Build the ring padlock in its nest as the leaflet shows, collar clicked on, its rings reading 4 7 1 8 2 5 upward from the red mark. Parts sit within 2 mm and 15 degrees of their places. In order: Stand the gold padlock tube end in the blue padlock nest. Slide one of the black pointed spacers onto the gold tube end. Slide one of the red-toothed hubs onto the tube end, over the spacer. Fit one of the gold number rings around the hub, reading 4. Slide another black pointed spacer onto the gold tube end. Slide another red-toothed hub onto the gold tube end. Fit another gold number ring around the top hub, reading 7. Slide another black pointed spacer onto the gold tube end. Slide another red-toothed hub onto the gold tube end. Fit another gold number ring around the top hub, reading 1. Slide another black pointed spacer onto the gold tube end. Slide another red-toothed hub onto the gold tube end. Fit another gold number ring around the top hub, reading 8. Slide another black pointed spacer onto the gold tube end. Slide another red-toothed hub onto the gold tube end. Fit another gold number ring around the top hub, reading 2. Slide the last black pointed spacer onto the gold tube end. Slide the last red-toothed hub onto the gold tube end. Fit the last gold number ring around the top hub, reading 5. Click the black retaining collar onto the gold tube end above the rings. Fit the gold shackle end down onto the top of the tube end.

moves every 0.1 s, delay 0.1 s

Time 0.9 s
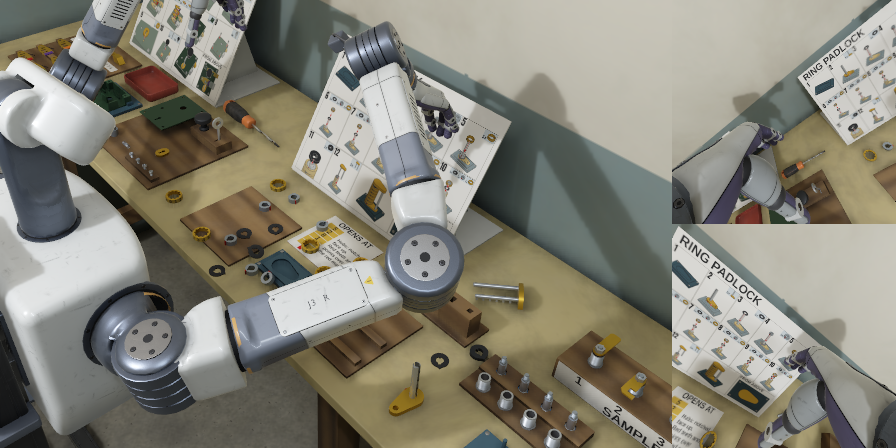C541 R533672513500600500576500565096t515488623i521606624m504606625r487607622l472604602e529663423 L445663589500600500424500435096t515512623i521394624m504394625r487393622l472396602e379680572

hold
hold
hold
hold
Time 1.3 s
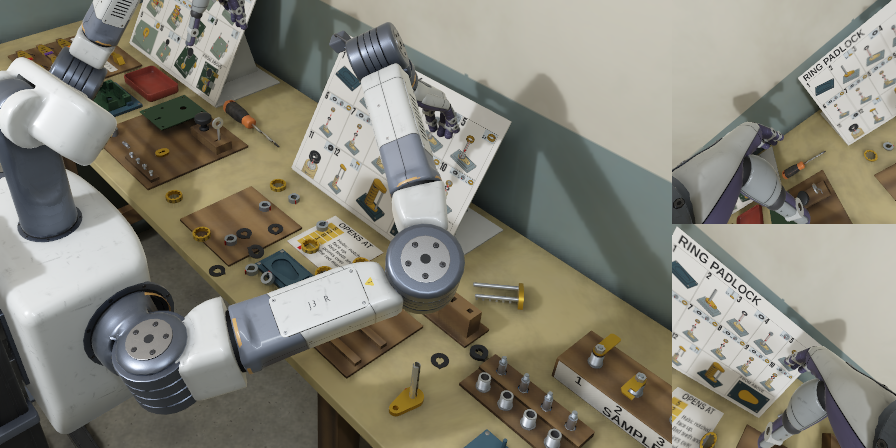C541 R534673511500600500576500565096t515488623i521606624m504606625r487607622l472604602e529663423 L446662587500600500424500436096t515512623i521394624m504394625r487393622l472396602e380680572

hold
hold
hold
hold
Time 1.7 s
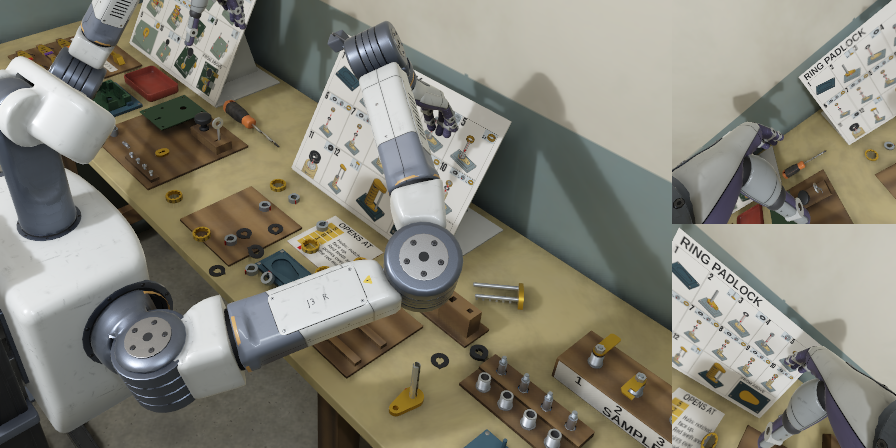C541 R534673512500600500576500565096t515488623i521606624m504606625r487607622l472604602e529663423 L446662588500600500424500435096t515512623i521394624m504394625r487393622l472396602e379680572

hold
hold
R500504500e500503500 L500503500e500503500
R500509500e500509500 L500509500e500509500
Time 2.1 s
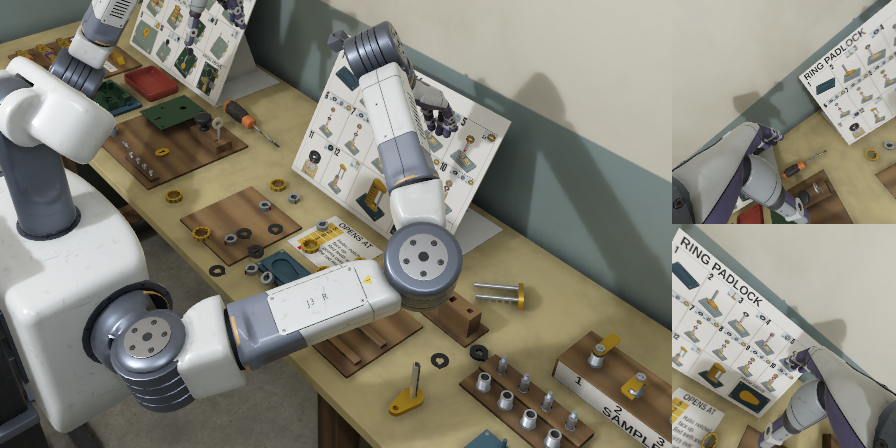C541 R534673512500600500576500565096t515488623i521606624m504606625r487607622l472604602e529663423 L446663588500600500424500435096t515512623i521394624m504394625r487393622l472396602e379681572

R500517500e500517500 L500517500e500517500
R500523500e500522500 L500523500e499523500
R500529500e501527499 L500529500e498527500
R500528500e501526499 L500528500e498526500
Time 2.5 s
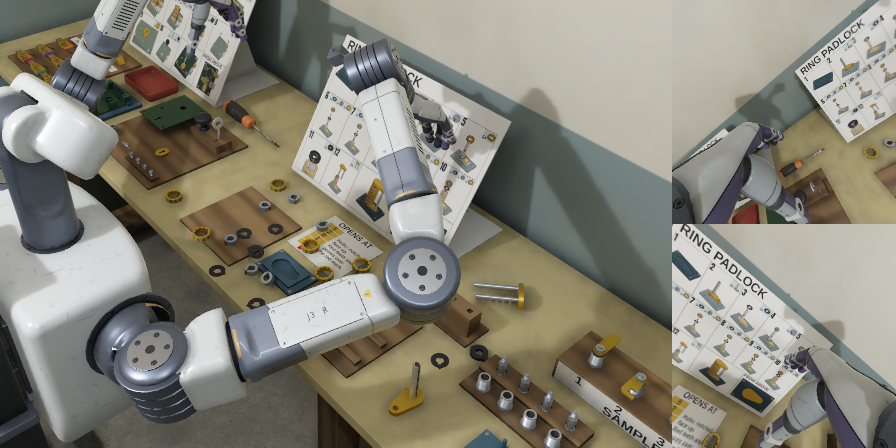C541 R534682512500600500576500565096t515488623i521606624m504606625r487607622l472604602e530671423 L446671588500600500424500435096t515512623i521394624m504394625r487393622l472396602e379689572

R501525500e500524500 L500525500e499524500
R500523500e500523500 L500524500e500524500
R500522500e500523500 L500523500e501523500
R500522500e500522500 L500522500e500522500
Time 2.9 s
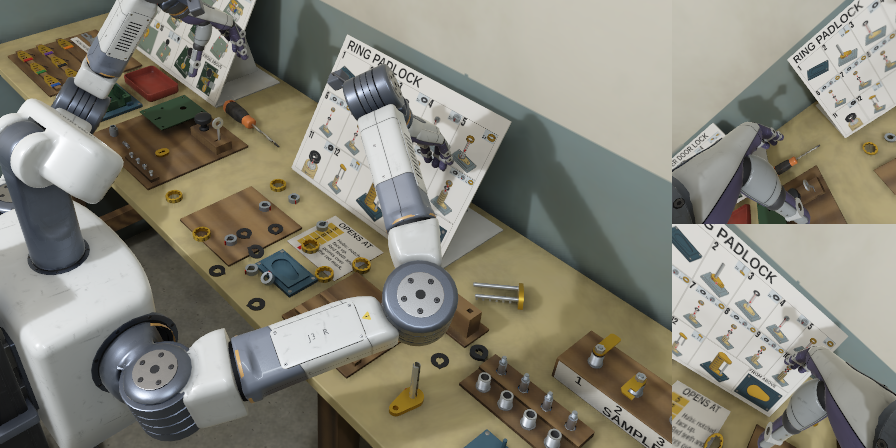C541 R534690512500600500576500565096t515488623i521606624m504606625r487607622l472604602e530678423 L446680588500600500424500435096t515512623i521394624m504394625r487393622l472396602e379696572

R500522500e500522500 L500521500e500521500
R500522500e500522500 L500522500e500522500
R500521500e500521500 L500522500e501522500
R500520500e500520500 L500520500e501520500
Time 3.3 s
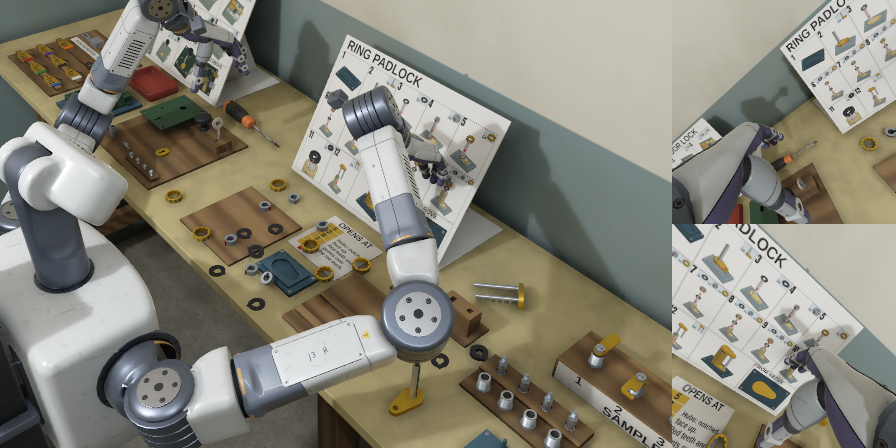C541 R534699512500600500576500565096t515488623i521606624m504606625r487607622l472604602e530687423 L446689588500600500424500435096t515512623i521394624m504394625r487393622l472396602e379705572

R500520500e500520500 L500520500e500520500
R500519500e500520500 L500519500e500519500
R500519500e500520500 L500520500e500520500
R500516500e499518501 L500516500e502517500
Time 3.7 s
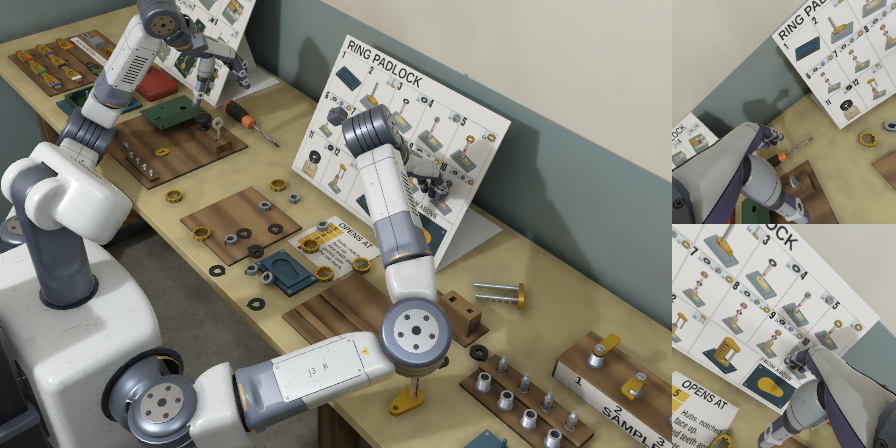C541 R534708512500600500576500565096t515488623i521606624m504606625r487607622l472604602e530697423 L446697588500600500424500435096t515512623i521394624m504394625r487393622l472396602e379715572

R500510500e499513501 L500510500e503512500
hold
hold
hold
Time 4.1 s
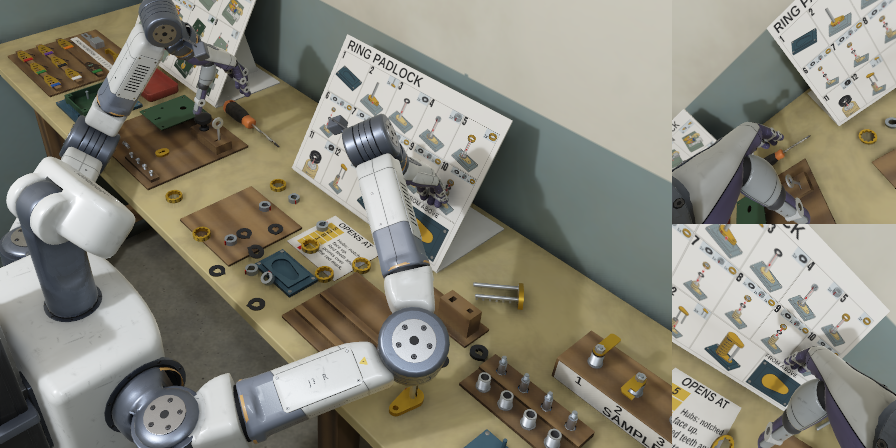C541 R534710512500600500576500565096t515488623i521606624m504606625r487607622l472604602e529700423 L446700588500600500424500435096t515512623i521394624m504394625r487393622l472396602e380718572

hold
hold
R504490495
R509479489
R517472480
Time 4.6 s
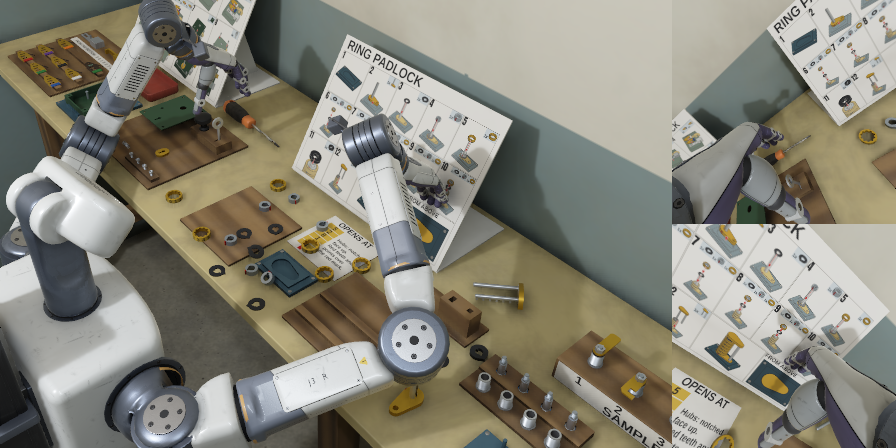C541 R535708511500600500576500565096t515488623i521606624m504606625r487607622l472604602e529698422 L446700588500600500424500435096t515512623i521394624m504394625r487393622l472396602e379718572

R523473473
R526475470
R524477472
R519482477
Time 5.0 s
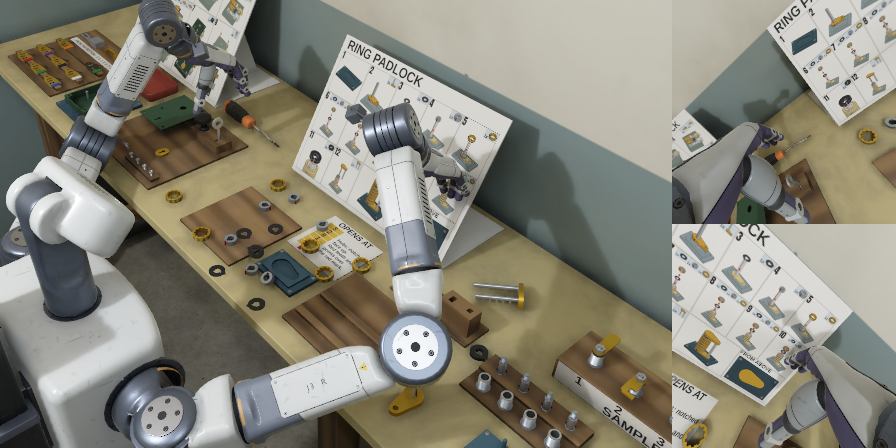C541 R543697501500600500576500565096t515488623i521606624m504606625r487607622l472604602e530695415 L446700588500600500424500435096t515512623i521394624m504394625r487393622l472396602e379718572

R515486482
R508492490
hold
R500500500
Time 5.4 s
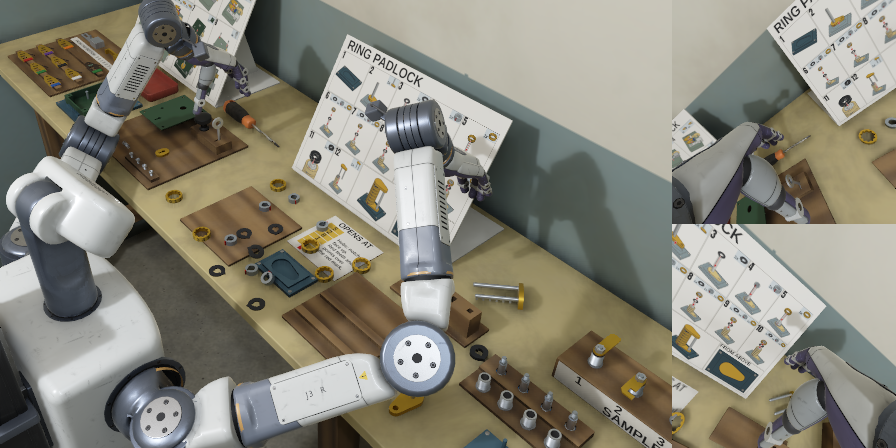C541 R548692495500600500576500565096t515488623i521606624m504606625r487607622l472604602e530693412 L446700588500600500424500435096t515512623i521394624m504394625r487393622l472396602e379718572

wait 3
R499501502501500501500
R498501504502499501500
R496502507504498502500e500501498
R493503509505497504500e500500496
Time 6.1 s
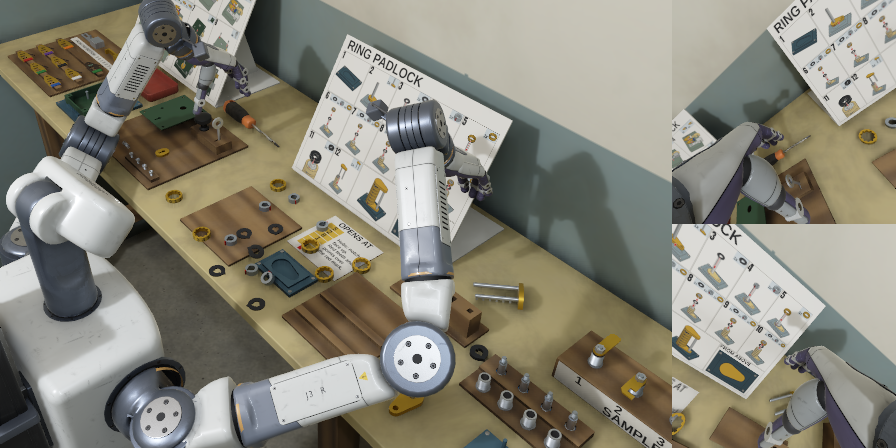C541 R548693496499600502576499565096t515488623i521606624m504606625r487607622l472604602e530694412 L446700588500600500424500435096t515512623i521394624m504394625r487393622l472396602e379718572

R491503510507497506500e500498493
R489504513508497507500e501500493
R487504515510497509500e501501492
R483504517512496511500e501501490
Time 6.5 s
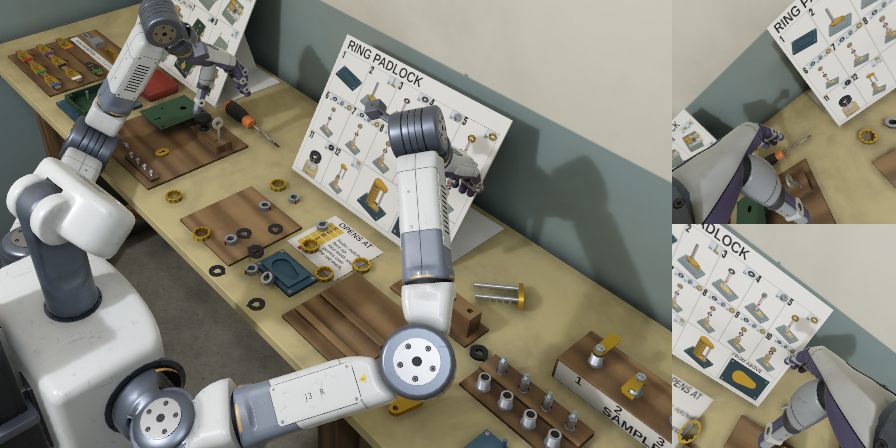C541 R544694501491599511573499568096t515488623i521606624m504606625r487607622l472604602e530693409 L446700588500600500424500435096t515512623i521394624m504394625r487393622l472396602e380718572

R481503517513496514500e501501489
R478501517514496516500e501501488
R477500517516497519500e502502487
R475497517517498522500e501501485
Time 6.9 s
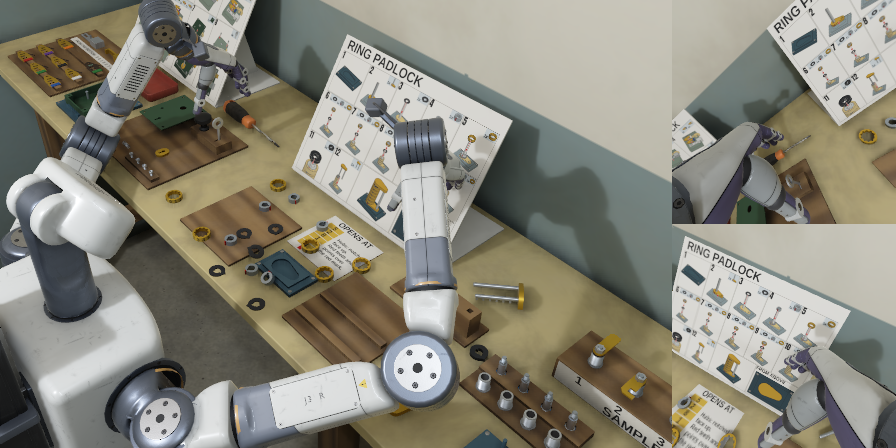C541 R535695508471592527569500572096t515488623i521606624m504606625r487607622l472604602e531694405 L446700588500600500424500435096t515512623i521394624m504394625r487393622l472396602e380718572

R475494516517500526500e501502485
R476490514518501529500e501503484
R478486512519503533500e501504483
R483482510519505536500e500503482
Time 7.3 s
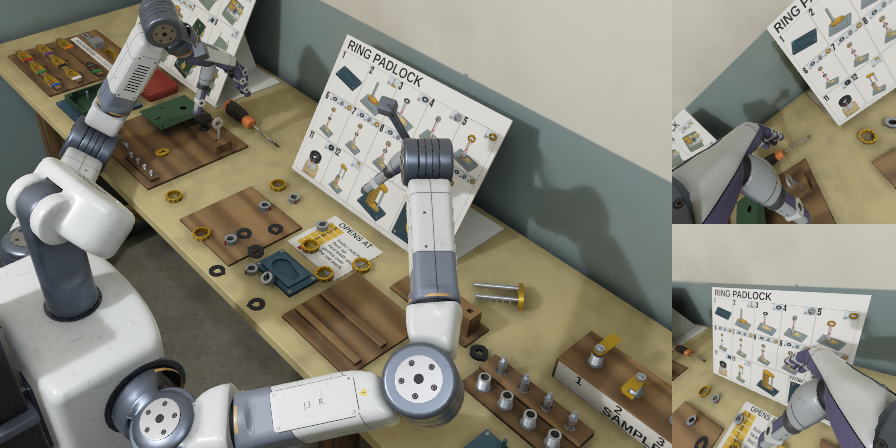C541 R524691515443568546568507573096t515488623i521606624m504606625r487607622l472604602e531694399 L446700588500600500424500435096t515512623i521394624m504394625r487393622l472396602e379718572

R489478509519507540500e500503482
R495474508518509544500e500503484
R500472507517510549500e500504486
R504470507516511555500e500504490
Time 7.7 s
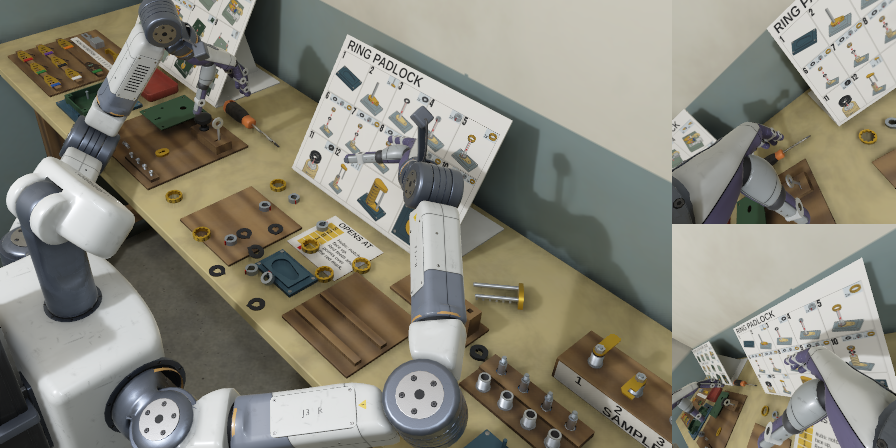C541 R519680519425516564566527570096t515488623i521606624m504606625r487607622l472604602e531695393 L446700588500600500424500435096t515512623i521394624m504394625r487393622l472396602e380718572

R508471508514511560500e500503494
R512475508512510565500
R516483506511508568500
R523489503511508570500
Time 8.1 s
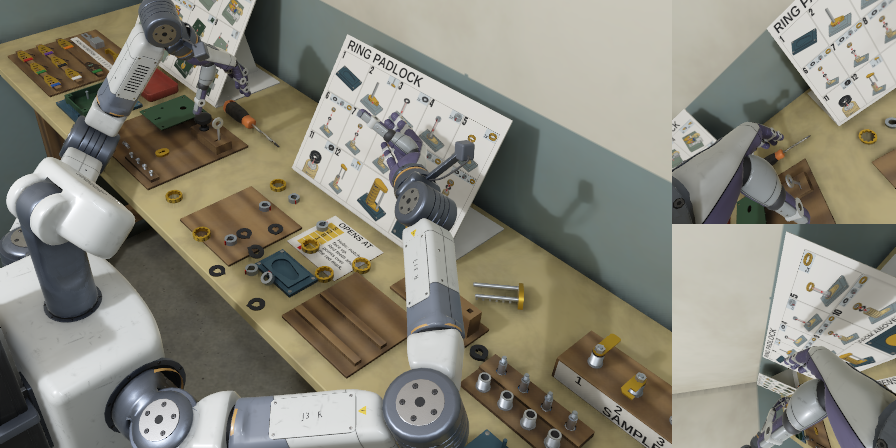C541 R524666523451448570539559571096t515488623i521606624m504606625r487607622l472604602e531697392 L446700588500600500424500435096t515512623i521394624m504394625r487393622l472396602e380718572

R531493499511508570500
R537490492513508568500e499495500
R542486484516509567500e497490497
R546480475520509565500e496488495
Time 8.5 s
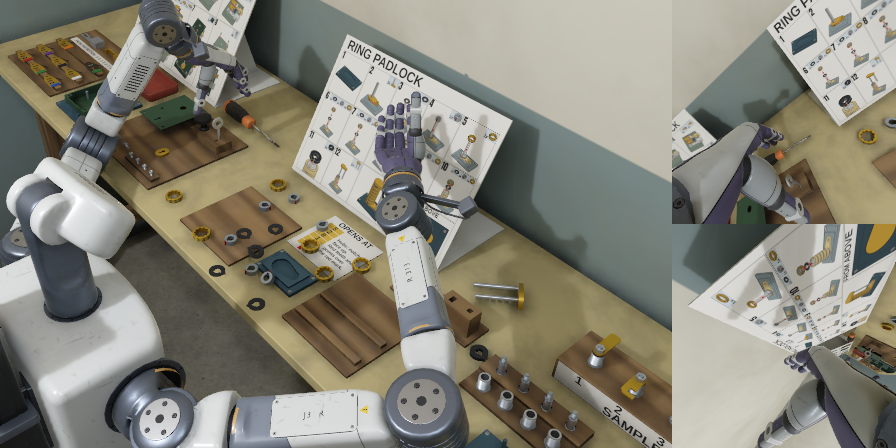C541 R537663522514423563492562578096t515488623i521606624m504606625r487607622l472604602e531697392 L446700588500600500424500435096t515512623i521394624m504394625r487393622l472396602e380718572

R546478468523509564500e495487492
R542476463526509562500e493483491
R534479461528509559500e492482490
R526484461530508557500e492483490
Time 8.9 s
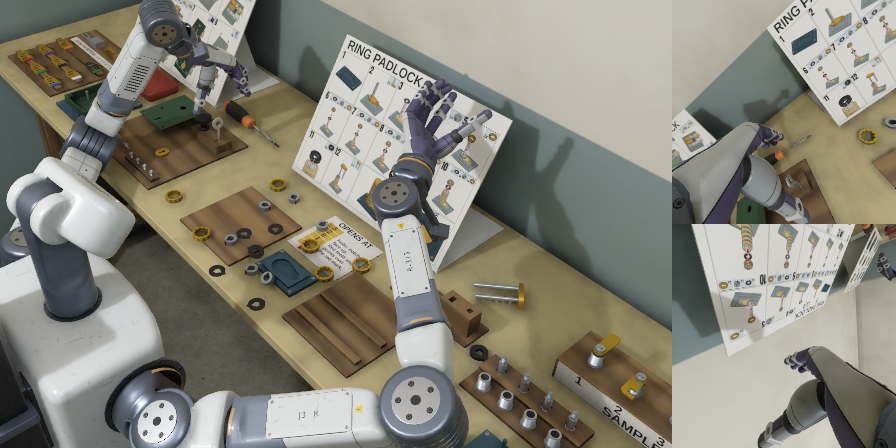C541 R559655507584458533467507594096t515488623i521606624m504606625r487607622l472604602e528690388 L446700588500600500424500435096t515512623i521394624m504394625r487393622l472396602e380718572

R520490461531509555500e492484489
R514497460531510553500e491484488
R508504459529512551500e491486486
R504511457527514549500e490487484
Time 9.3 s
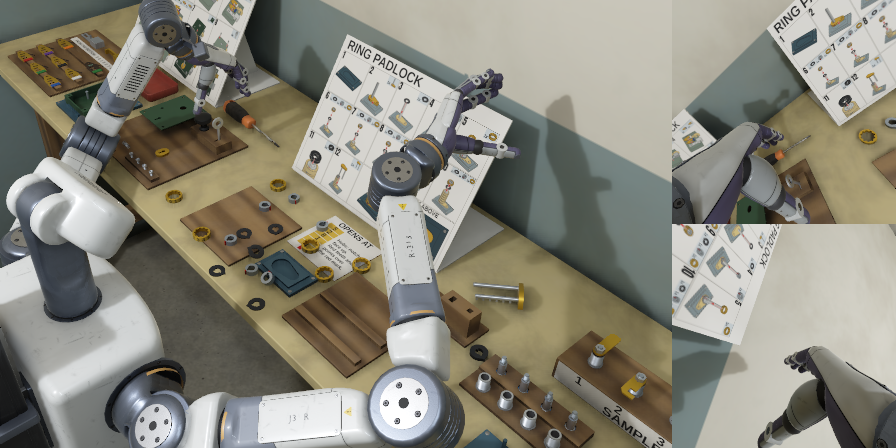C541 R567654491597518516495451587096t515488623i521606624m504606625r487607622l472604602e525684383 L446700588500600500424500435096t515512623i521394624m504394625r487393622l472396602e380718572

R501518455522516546500e490490482
R498525454517517542500e491493481
R495529455511517539500e491494481
R491530457507516535500e492497481
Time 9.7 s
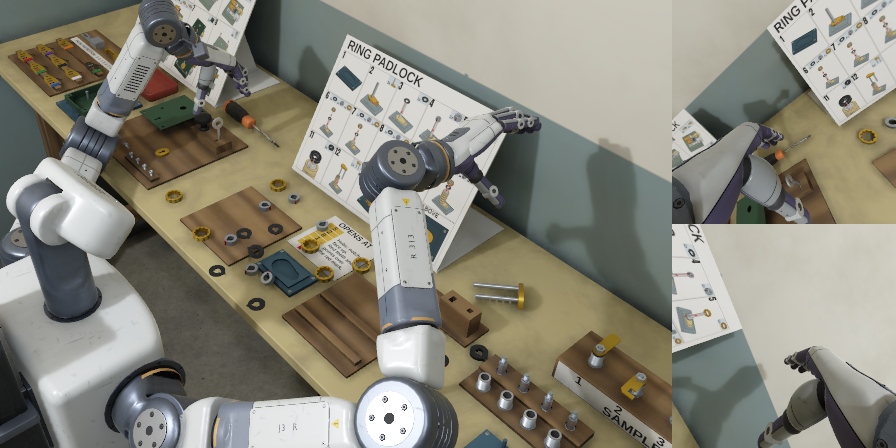C541 R566664473573568510546441566096t515488623i521606624m504606625r487607622l472604602e521681375 L446700588500600500424500435096t515512623i521394624m504394625r487393622l472396602e380718572

R487529459504515532500e492498482
R484527462503513529500e493500483
R483524466501512526500e493500485
R482521469500511523500e494501486
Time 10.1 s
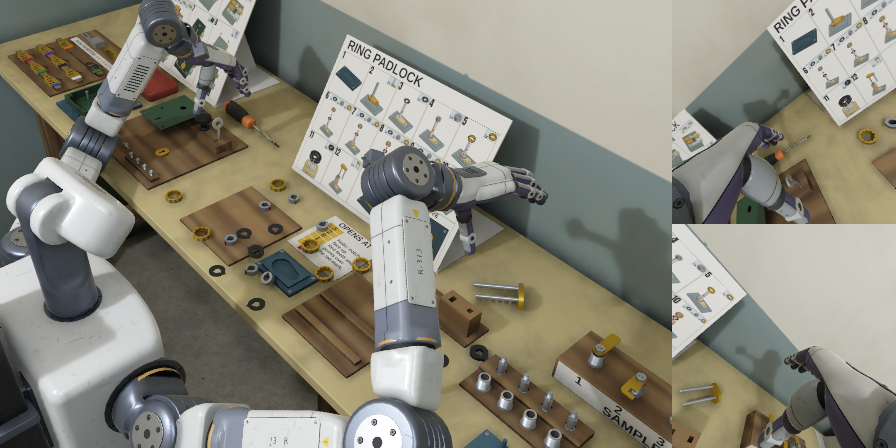C541 R560676457539592505578464551096t515488623i521606624m504606625r487607622l472604602e518681368 L446700588500600500424500435096t515512623i521394624m504394625r487393622l472396602e380718572

R482517472500510520500e495501488
R482514476500508518500e495501489
R484512479499507516500e496501491
R486509483499505513500e497502493
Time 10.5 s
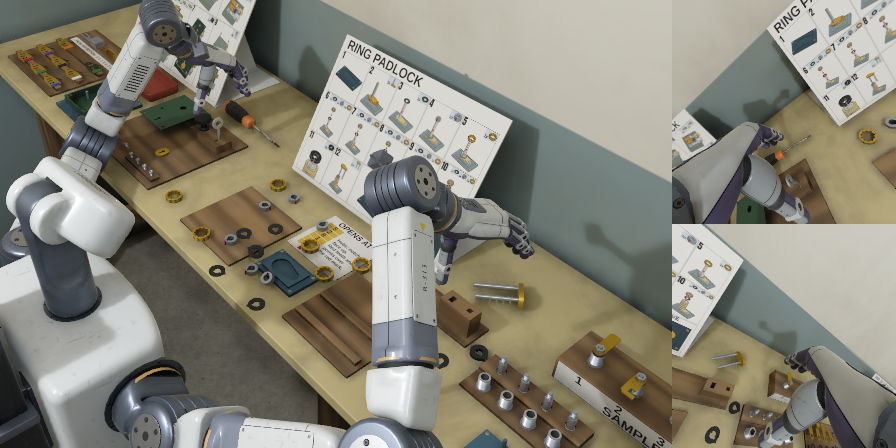C541 R551683446514599502591486540096t515488623i521606624m504606625r487607622l472604602e516682364 L446700588500600500424500435096t515512623i521394624m504394625r487393622l472396602e380718572

R489507487499504510500e498501495
R491505491499503507500
R494503494499502505500
R497501497
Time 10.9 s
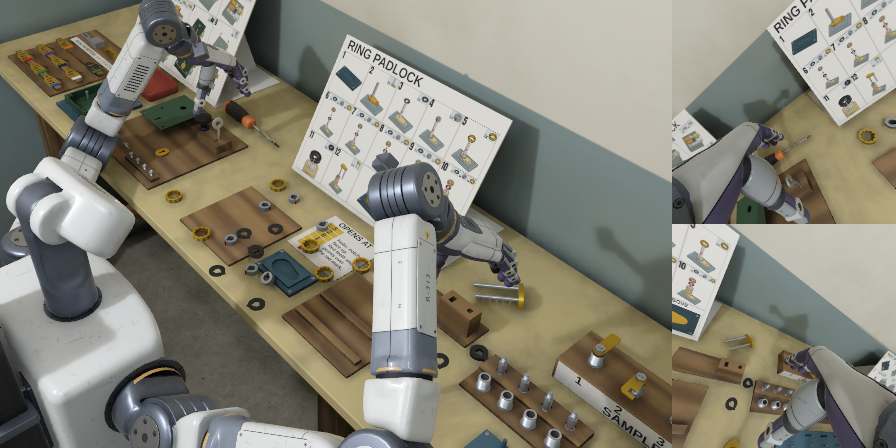C541 R547686441501600500594499535096t515488623i521606624m504606625r487607622l472604602e516682362 L446700588500600500424500435096t515512623i521394624m504394625r487393622l472396602e379718572

hold
hold
hold
Lm500502500
Li498500500m500519499r500511501l500502501
